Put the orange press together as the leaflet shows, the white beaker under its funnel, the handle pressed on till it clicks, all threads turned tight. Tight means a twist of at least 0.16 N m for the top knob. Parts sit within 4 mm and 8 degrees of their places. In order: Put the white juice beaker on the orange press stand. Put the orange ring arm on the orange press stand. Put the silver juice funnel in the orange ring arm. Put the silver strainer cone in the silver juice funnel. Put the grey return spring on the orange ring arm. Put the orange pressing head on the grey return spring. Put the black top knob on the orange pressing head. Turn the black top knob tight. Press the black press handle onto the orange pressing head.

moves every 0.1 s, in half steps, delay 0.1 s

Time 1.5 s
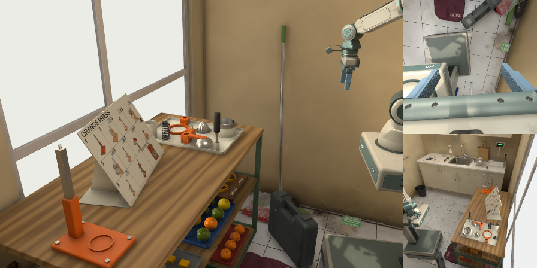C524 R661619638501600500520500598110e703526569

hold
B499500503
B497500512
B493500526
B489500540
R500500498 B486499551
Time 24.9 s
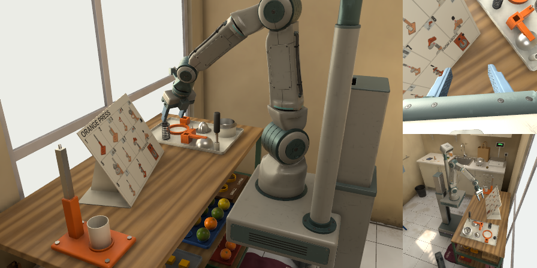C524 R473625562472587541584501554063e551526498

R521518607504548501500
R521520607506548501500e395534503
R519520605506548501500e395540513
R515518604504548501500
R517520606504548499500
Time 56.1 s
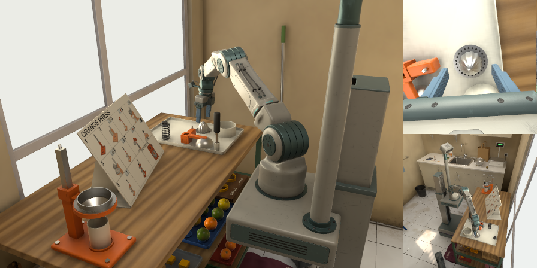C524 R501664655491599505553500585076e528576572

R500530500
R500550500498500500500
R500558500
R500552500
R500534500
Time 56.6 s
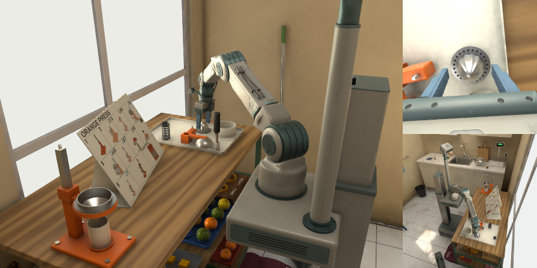C524 R501675655492600505553501585076e527582575

R500516500
hold
hold
R500502500500500500466
hold
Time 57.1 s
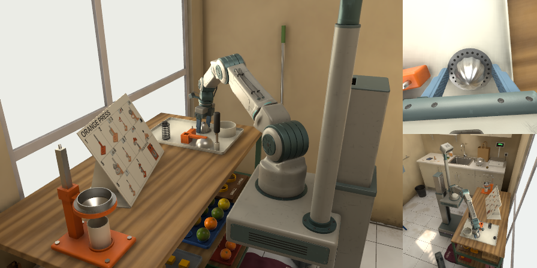C524 R501677655492600505553500585076e527583575

hold
hold
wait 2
R500484498
R500462498
R496432489
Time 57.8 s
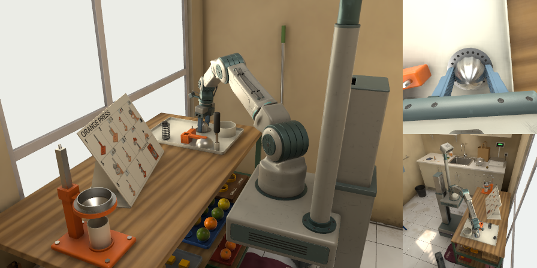C524 R501676655492600505553500585053e527583575

R491414475
R484410453e489428450
R480418436
R474434418
R471446409
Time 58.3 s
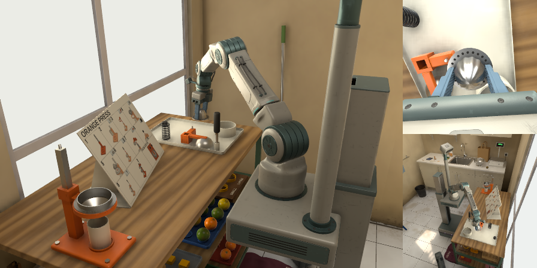C524 R497655644491599506553500585053e526567564

R469458403
R467464400
R468468398
R470472399
R468476398498496498500
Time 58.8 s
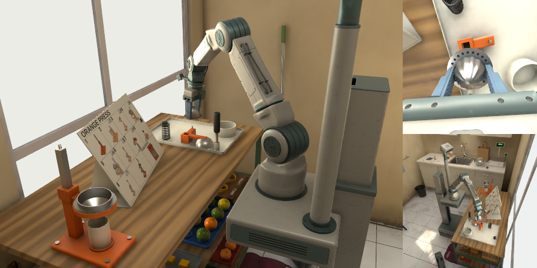C524 R488644615491599506553500585053e526545540

R468478396498492500500
R466480396500490500500
R468482396500488500500
R466484396500486500500
R466484396500486500500
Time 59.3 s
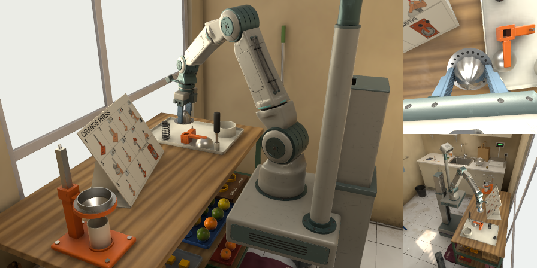C524 R480639587491599505545500589053e530536523

R466484396500486500500
R468486396500486500500
R466488396500484502500
R466488396500484502500
R466488396500486500500
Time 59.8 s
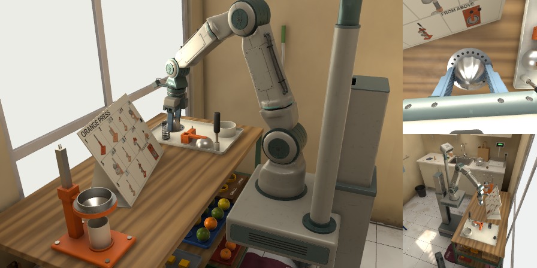C524 R471636559489599504532499595053e535531511

R467488394500486500500
R467490394500486500500
R468490396500486502500
R466490396500486502500
R466490396500486500500
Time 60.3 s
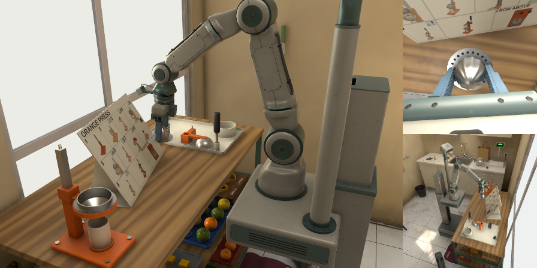C524 R463633534488599504521499598053e538529504

R466490396498488500500
R466490396498490500500
R466492396
R466492396500496500500
R466492396
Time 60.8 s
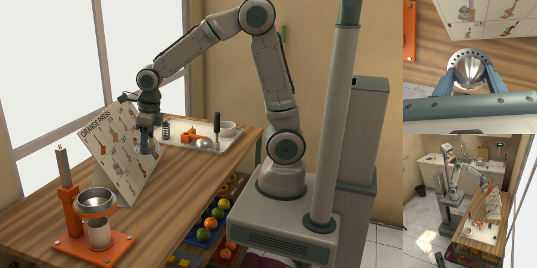C524 R453631503488599503512499599053e536529497

R466492396
R464494395
R464494397
R465494404
R465496410
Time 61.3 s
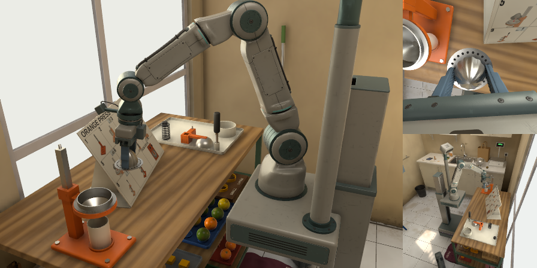C524 R444629476488599503512498599053e528532490

R471498430
R480500452
R491498477
hold
hold
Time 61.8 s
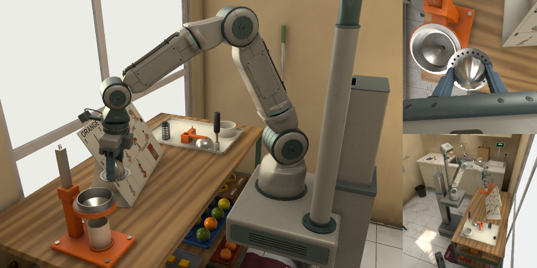C524 R439629464488599503512498599053e523534487

hold
R500500500
R498500498
R489500483
R479500466
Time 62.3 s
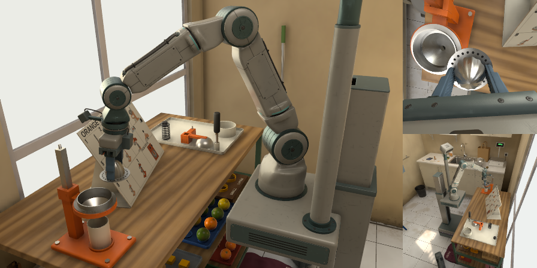C524 R438629463488599503512499599053e522535486

R467504445498500500500
R460508433
R462518440
R471526455
R484530478
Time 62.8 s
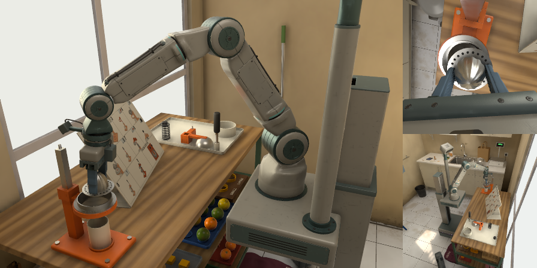C524 R430632450488599502512499599053e513540481

R495530493
R500530502
R500532502
R498530502
R498524502
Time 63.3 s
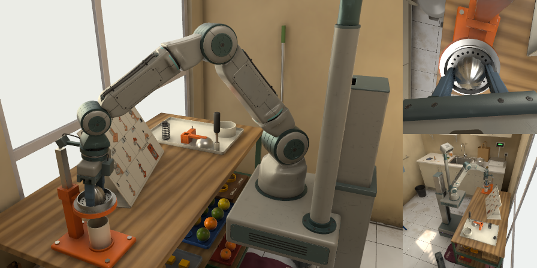C524 R428641448488599502512499599053e508544478

R500514502
hold
hold
R500502500500500500510
R500502500500500500505
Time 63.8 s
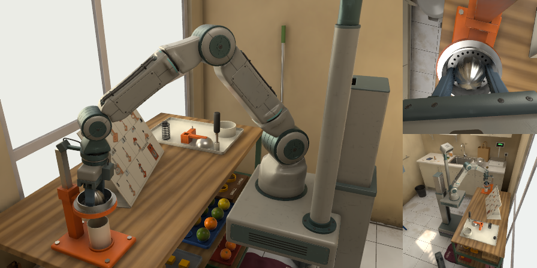C524 R428642448487599502512499599053e507545478

hold
hold
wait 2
R502492500
R502474500
R502452500
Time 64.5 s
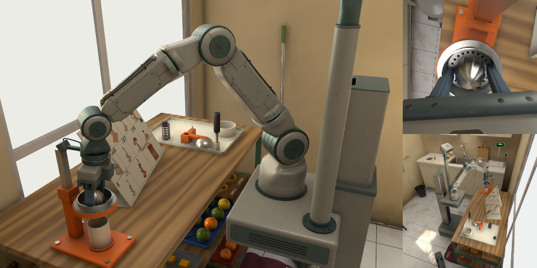C524 R428641448487599502512499599058e508544478

R500436500
R502430511
R507434532500502500500
R511446560
R515462586500504500500
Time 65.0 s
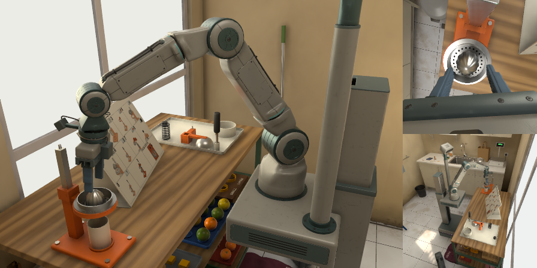C524 R429625453487599502513499599058e515539483

R516476602500508500500
R518486609500510500500
R518492609500510500500
R516496608500510500500
R516500608500512500500
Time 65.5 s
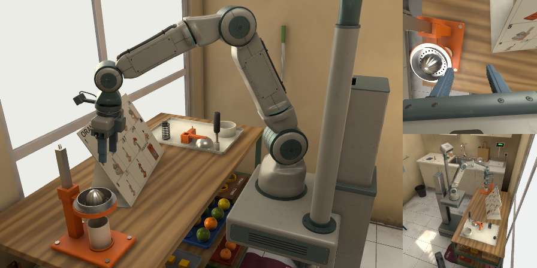C524 R434620480487599503520500598058e524533492

R516502608500512500500
R516502608502512500504
R516504608502512500500
R516504608500510500500
R518506611500510500500
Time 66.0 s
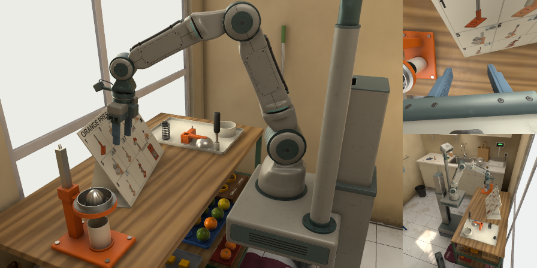C524 R438621506487599504530500596062e527532498

R518506611500512500500
R516508608502512502500
R516508608502512502500
R516510608500512500500
R516510608500512500500
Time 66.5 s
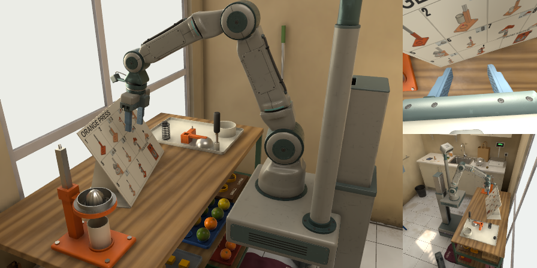C524 R443623538487599506540500592062e526533507

R516510608502512500500
R518510609502512500500
R516512608500510502500
R516514608500510502500
R518514609502508500500
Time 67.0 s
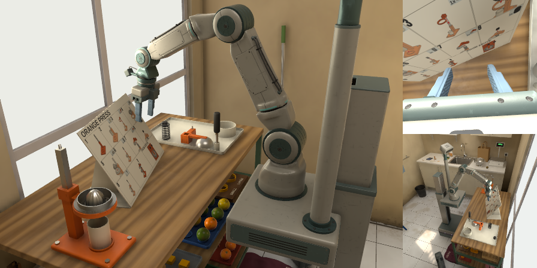C524 R447626567487599506549501587062e522538518

R517516606502506500500
R517518606e476530550
R517518606500502500500
R517518606
R517522606
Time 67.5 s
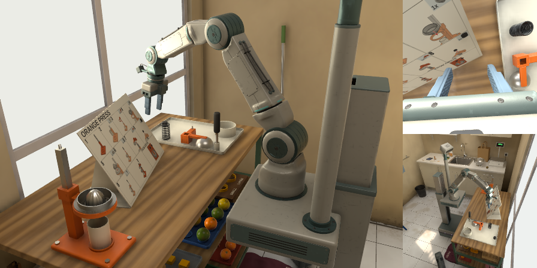C524 R451630595488599507553500585062e516546533

R517526606
R518534602
R516540600
R514550591502502502500
R511560576
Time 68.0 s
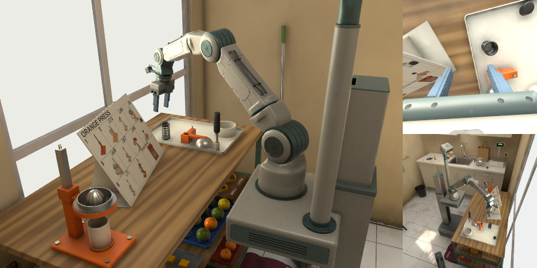C524 R456639623488599507553500585062e513562551

R508562553
R504554528
R502536509
hold
R500502500
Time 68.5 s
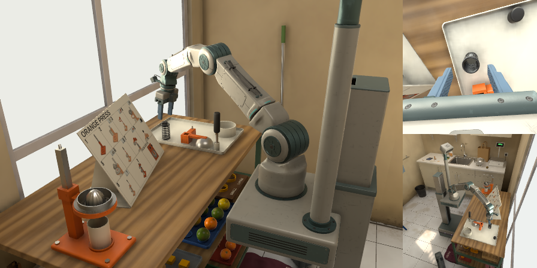C524 R457652633487599507553501585062e512570558

hold
hold
R502514502
R502528502500498498500
R502542502
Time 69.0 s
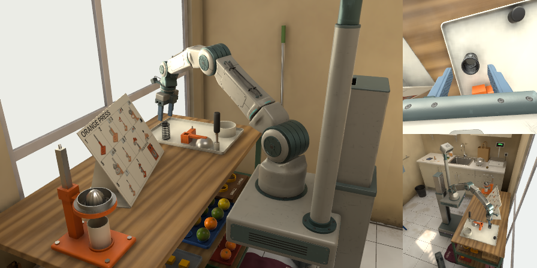C524 R457654633487599508553500585062e512571558

R500548500
R500542500
R500530500
R500514500
hold
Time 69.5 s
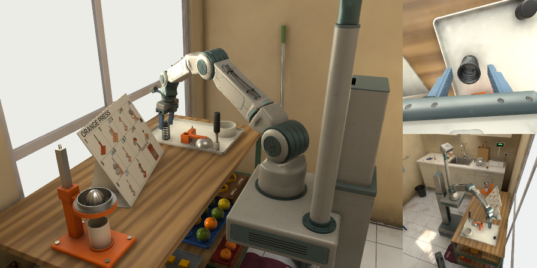C524 R457664633488599508553500585062e510575560

hold
R500500500500500500472
hold
hold
hold
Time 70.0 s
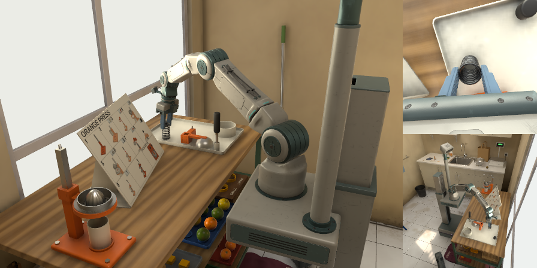C524 R457664633488599508553500585038e510575560

hold
R500500500500500500495
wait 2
R500480498
R499456494
R502432472500498500500
R506422448500496500500
R507422426500492500500
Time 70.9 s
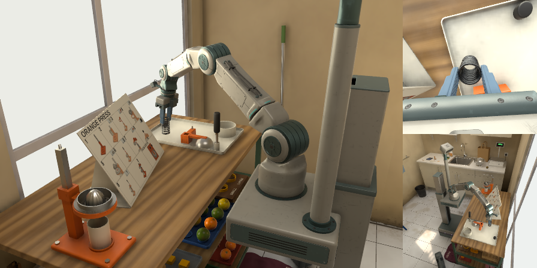C524 R458652628487599508551500586038e513566555

R504430411500488500500
R500438402500484500500
R496442399500482498500
R494444398500482498500
R491448397498482500500
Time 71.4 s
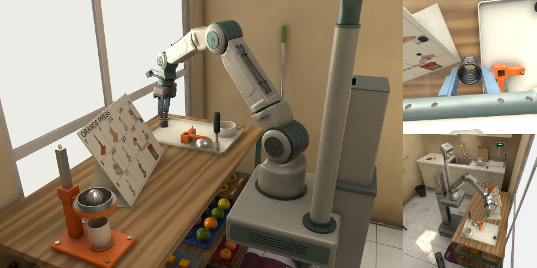C524 R458635602487599507539499592038e520546536

R489450395498482500500
R487450395500482500500
R485450394500480500500
R485452396498480500500
R482454398498482498500
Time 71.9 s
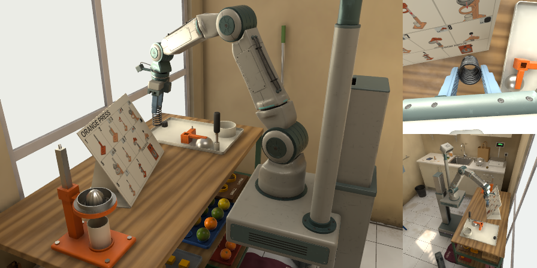C524 R455622574486599504522499597038e528535520

R478454397500482498500
R477454394500482500500
R476456396500482500500
R474456398500480500500
R473456395498480500500
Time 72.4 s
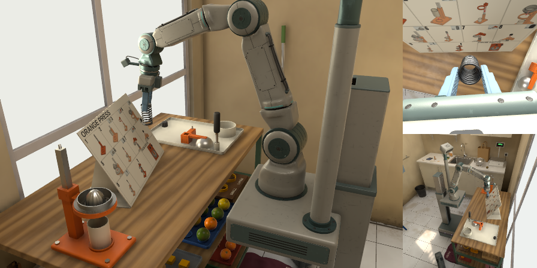C524 R450612549486599502508499600038e533531511

R470456397498482500500
R468456398500486500500
R466458398500488500500
R464458397500490500500
R461460399
